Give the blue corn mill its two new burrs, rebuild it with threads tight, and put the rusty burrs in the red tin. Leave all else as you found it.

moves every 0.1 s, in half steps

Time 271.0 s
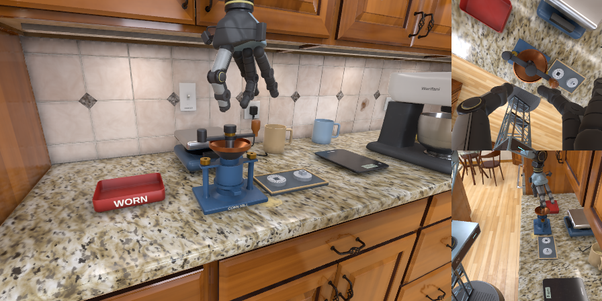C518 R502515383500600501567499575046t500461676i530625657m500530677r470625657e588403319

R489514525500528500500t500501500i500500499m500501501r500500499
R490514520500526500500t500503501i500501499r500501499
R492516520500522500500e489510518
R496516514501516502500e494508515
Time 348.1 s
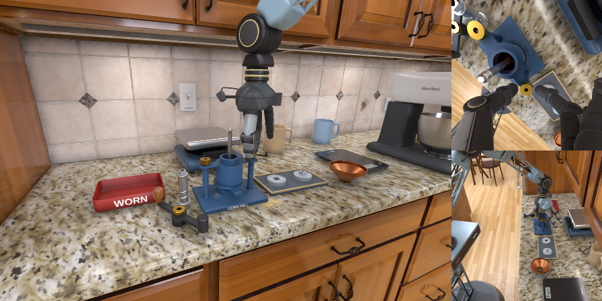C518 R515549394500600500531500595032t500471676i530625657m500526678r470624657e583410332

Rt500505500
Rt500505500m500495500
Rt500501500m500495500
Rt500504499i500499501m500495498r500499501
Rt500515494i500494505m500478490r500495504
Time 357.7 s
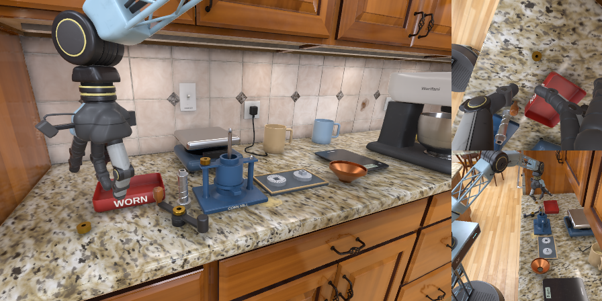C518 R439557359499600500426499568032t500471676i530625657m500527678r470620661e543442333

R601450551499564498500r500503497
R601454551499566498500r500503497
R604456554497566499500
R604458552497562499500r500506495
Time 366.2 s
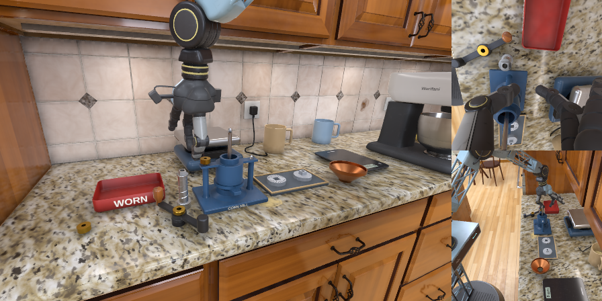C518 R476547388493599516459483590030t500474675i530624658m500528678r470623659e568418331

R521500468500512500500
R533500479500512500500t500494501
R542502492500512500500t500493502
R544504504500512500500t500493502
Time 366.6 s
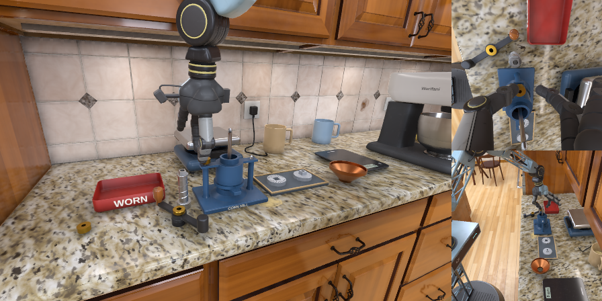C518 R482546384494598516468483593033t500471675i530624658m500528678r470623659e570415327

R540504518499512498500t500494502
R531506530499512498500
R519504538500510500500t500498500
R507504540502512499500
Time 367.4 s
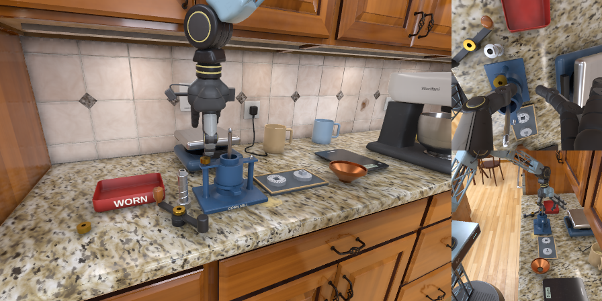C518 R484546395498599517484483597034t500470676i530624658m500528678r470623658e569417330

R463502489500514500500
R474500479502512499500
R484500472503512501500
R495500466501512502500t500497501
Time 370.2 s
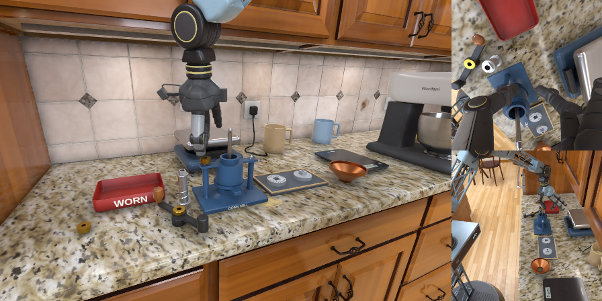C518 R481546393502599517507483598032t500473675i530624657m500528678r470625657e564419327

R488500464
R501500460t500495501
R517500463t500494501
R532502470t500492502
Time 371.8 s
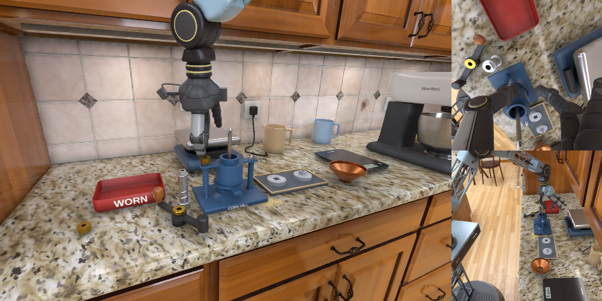C518 R481546393502599517507483598031t500474675i530624657m500528678r470625657e564419328

R487500466
R501498460t500495501
R518502465496500501500t500494501
R532506477485500501500t500493502
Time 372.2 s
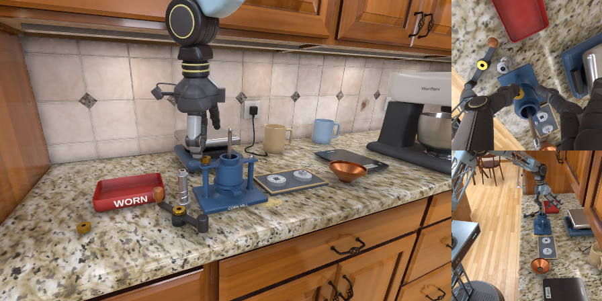C518 R481546385501599515507485599031t500473675i530624657m500528678r470625657e565417324

R533512485479500501500t500493502
R520518485475500502500t500494502
R508520487479500501500
Rt500499500
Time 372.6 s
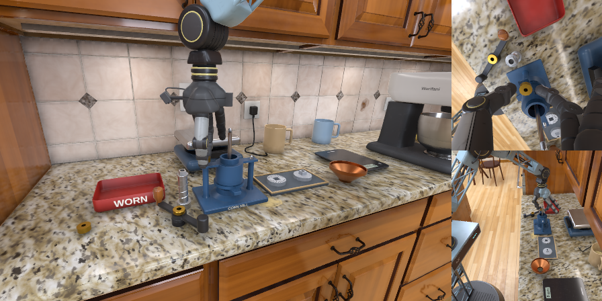C518 R484549382500600501507499600037t500467677i530624657m500528678r470625657e568418330

R501500497t500502500
Rt500502499
Rt500502499
hold
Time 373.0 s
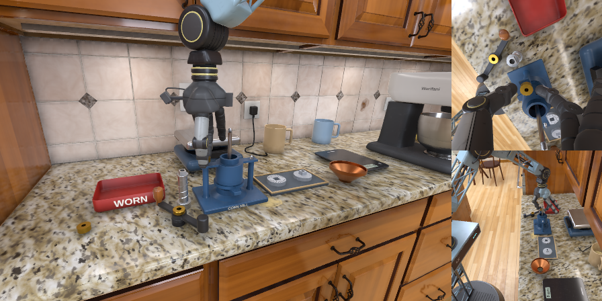C518 R484549382500600500507500600035t500469676i530624657m500528678r470625657e568418331

Rt500502500m500498500
Rt500506500m500495500
Rt500505500m500495500
Rt500505500m500494500
Rt500505500m500494500
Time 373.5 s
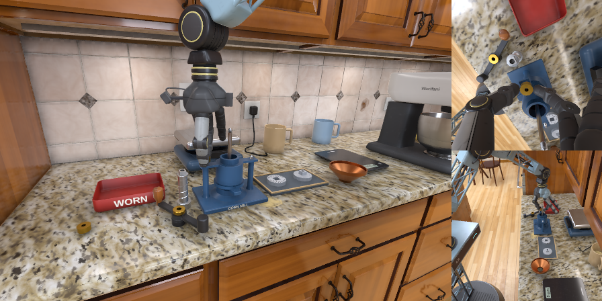C518 R484549382500600500507500600025t500474676i530624657m500523678r470625657e568418331

Rt500501500m500499500
Rt500511496i500497502m500482493r500498502
Rt500522490i500494505m500466483r500494505
R500500500500494500500t500528487i500493506m500459477r500493506
R500498500500466500500i500492506m500461479r500492506
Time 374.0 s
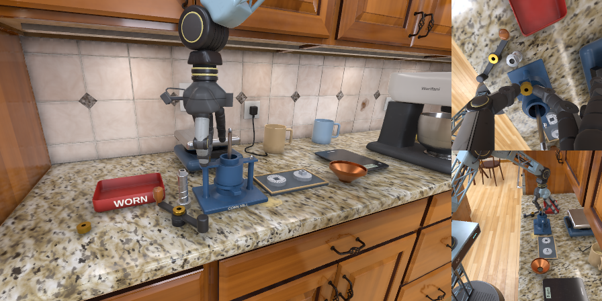C518 R484549382500600500506500600020t500477675i530620661m500520677r470620661e568418331

R500498500500436500500t500528487i500492506m500459477r500492506
R500498500500420500500t500528487i500492506m500458476r500492506
R500498500500418500500i500492505r500492505
R500498500500418500500i500492505r500492505
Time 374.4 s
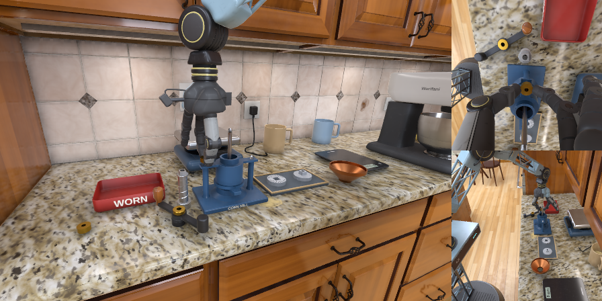C518 R484549382500600501455500589020t500477675i530610668m500520677r470611668e571419336

R500498500500418500500i500492505r500492505
R502498499500420500500i500492505r500492505
R502498499500420500500i500492504r500492504
R502498499499418498500
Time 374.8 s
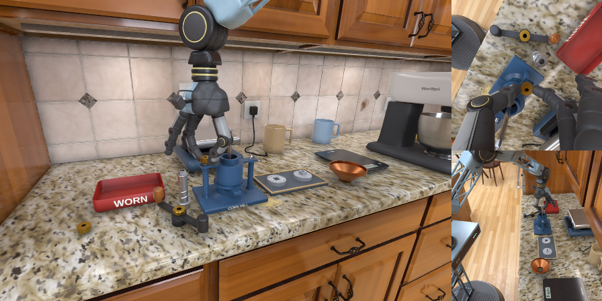C518 R484549382500600501412499548020t500477675i530600674m500520677r470601674e575420341

R502498499499424498500
R502500499498452501500i500497501r500496501
hold
R502500499500498500500
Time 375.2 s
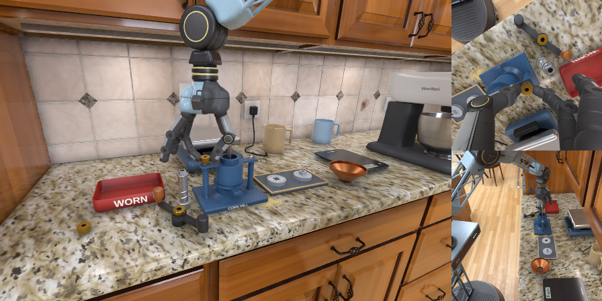C518 R484549382500600500401500513019t500478675i530596676m500520677r470595676e577421345

hold
Rt500521491m500466483
R502500499500504500500t500507498m500488496
R502500499500506500500t500499500m500500501
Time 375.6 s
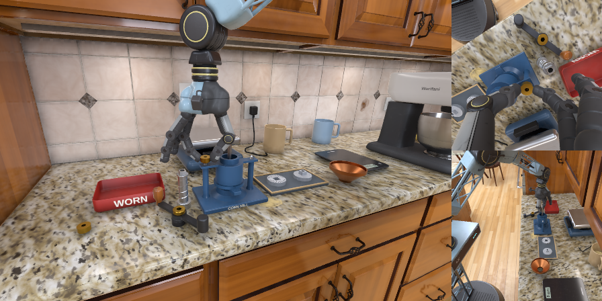C518 R484549382500600501401500514020t500477675i530595676m500521678r470594676e577421345

R502500499500512500500m500500499
R500500500499522498500t500499500m500500499
R500500500499536498500t500499500
R500500500500548500500t500497500i500502499m500502500r500502499
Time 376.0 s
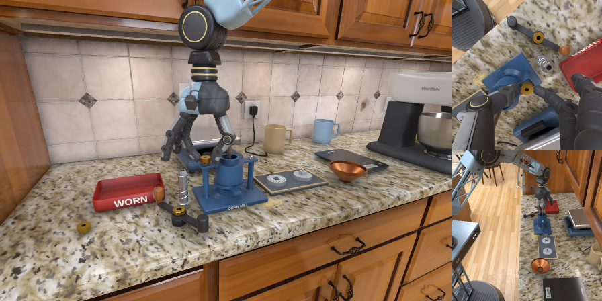C518 R484549382501600500404501529025t500475675i530595676m500523678r470594676e576420343

R502498499501564502500t500496500m500503500
R502498499500574500500m500503500
R500498500500580500500i500510495m500503500r500510495
R498500501500580500500i500519489r500519490
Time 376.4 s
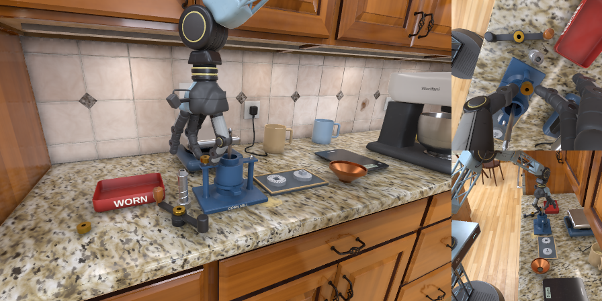C518 R484549382500600500432500573031t500472675i530598674m500526678r470598674e573419338

R499500498500580500500i500520488r500517490
R499500498501580502500i500517488r500517488
R502498499501580502500t500499500i500511492r500512491
R503498501500580500500t500499501i500507494
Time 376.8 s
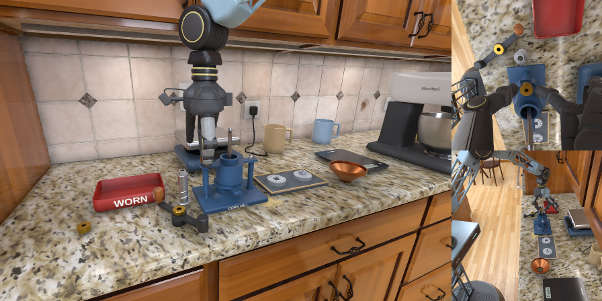C518 R484549382500600500484500599033t500471675i530620661m500527678r470619661e569418332

R500500500500580500500r500505496e487500481
R497500499500574500500
R500500500500546500500i500501499
R500498500500516500500
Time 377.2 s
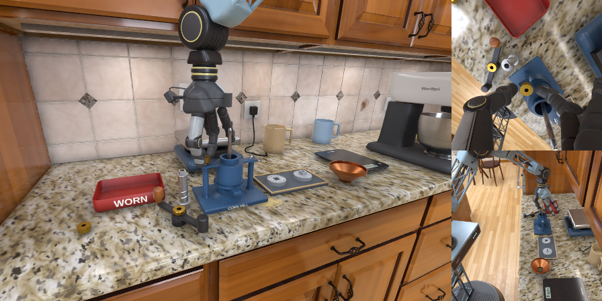C518 R484549382500600500533500594034t500470676i530624657m500527678r470624657e567418329

R503500501500502500500
hold
hold
hold
Rt500504500m500497501
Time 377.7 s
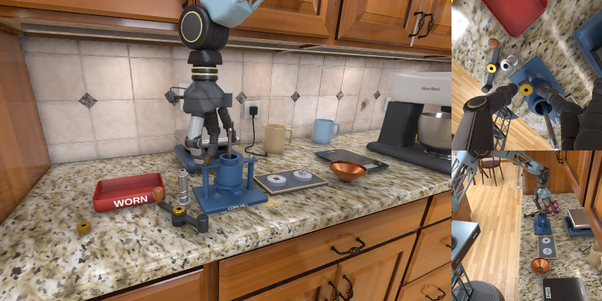C518 R484549382500600500534500594034t500470676i530624657m500527678r470624657e567418329

Rt500505500m500496501
Rt500506500m500495500
Rt500505500m500494500
Rt500501499m500498499
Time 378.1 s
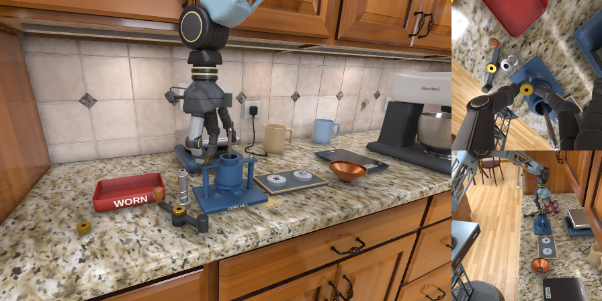C518 R484549382500600500534500594024t500475676i530624657m500522679r470624657e567418329

Rt500509497i500497502m500486495r500497502
Rt500520491i500493506m500469485r500493506
Rt500530486i500493506m500457476r500493506
R500500500500482500500t500530486i500492506m500458476r500492506
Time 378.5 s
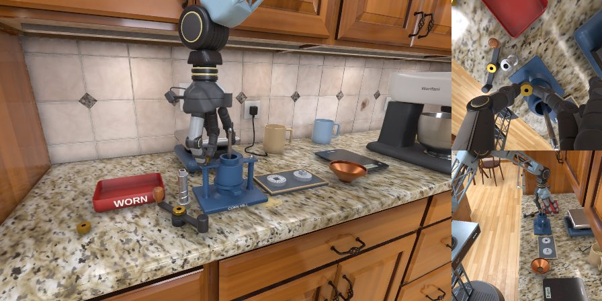C518 R484549382500600500533500594019t500477675i530618662m500520677r470618662e567418329

R500500500500452500500t500530486i500492506m500457476r500492506
R501498502500428500500i500492506m500457475r500492506
R502498499500420500500i500492505r500492505
R502498499500420500500i500492505m500457476r500492505
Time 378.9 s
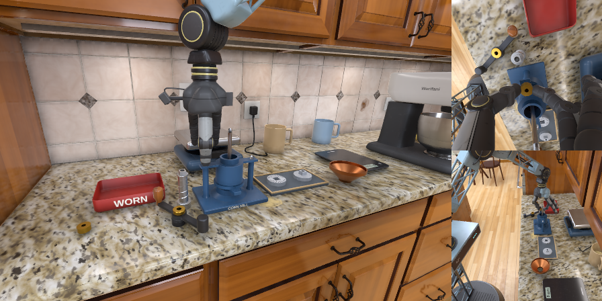C518 R484549382500600500482500598019t500478675i530608669m500520677r470608669e569418333

R500500500500420500500i500492505r500492505
R501498502500420500500i500492505r500492505
R502498499500420500500t500528487i500492504r500493504
R502496499500420500500
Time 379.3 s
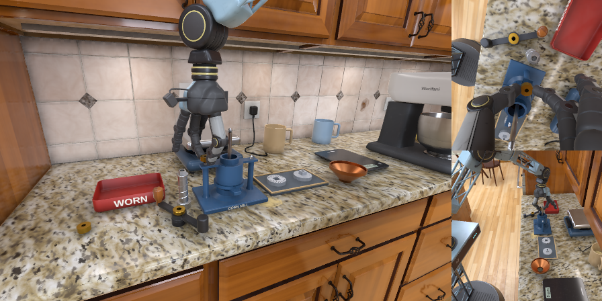C518 R484548382500600500436500576019t500478675i530600674m500520677r470600674e573419338

R502496499500420500500
R501496502500420500500i500497501m500458477r500498501
R500498500500420500500
R500498500500438500500
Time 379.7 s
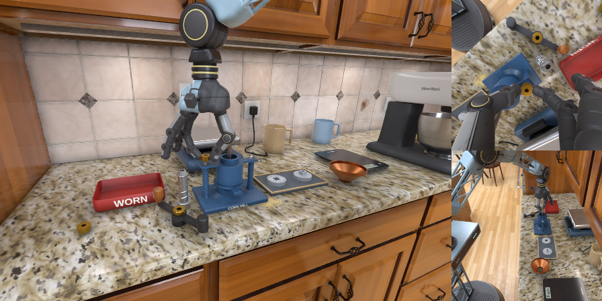C518 R484548382500600500402500521019t500478675i530595676m500520677r470598676e577420343

R500498500500468500500
hold
hold
hold
R502492499
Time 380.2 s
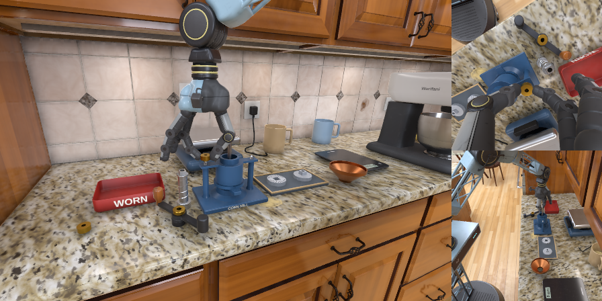C518 R484548382500600500401500513019t500478675i530595676m500520677r470597676e577421345

R502482499500502500500
R502464499500508500500
R503448501500518500500
R508430499500534500500
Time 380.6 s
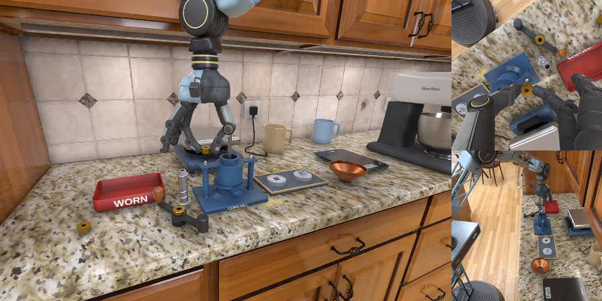C518 R484541382500600500402500520019t500478675i530595676m500520677r470597676e579418342

R518418498500548500500
R534418499500556500500
R547432501499560498500
R562454503497564499500
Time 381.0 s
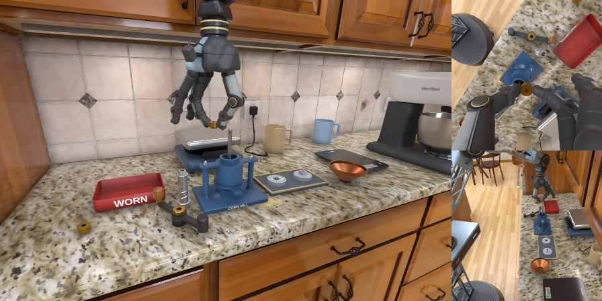C518 R491525382500600501417499555019t500478675i530595676m500520677r470597676e585410333

R573474503498566501500
R579494503500568500500
R578508501500568500500
R575524503499570498500
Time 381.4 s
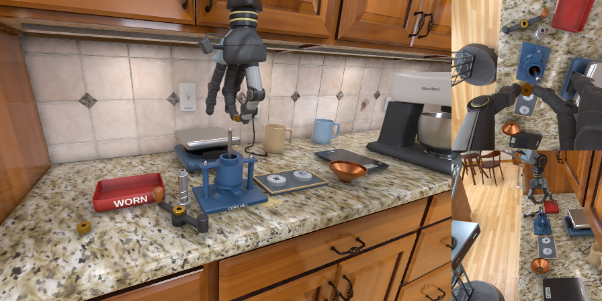C518 R506523383500600501454499589019t500478675i530595676m500520677r470597676e593403325

R571530504499570498500
R568536503500570500500
R564540502500570500500
R561546501500570500500
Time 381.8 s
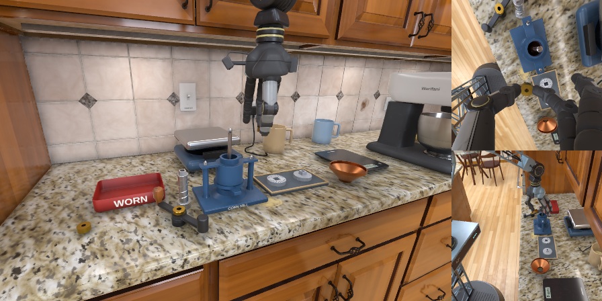C518 R521531383500600500504500600019t500478675i530595676m500520677r470597676e597400321

R558548502500570500500
R555552501500570500500
R556556503500570500500
R553562501500570500500
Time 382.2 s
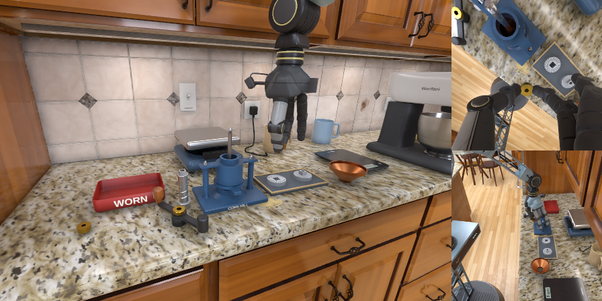C518 R533542384500600500553500585019t500478675i530595676m500520677r470597676e597400320

R549566501500570500500
R547572501500568500500
R545578502500568500500
R539580502500564500500
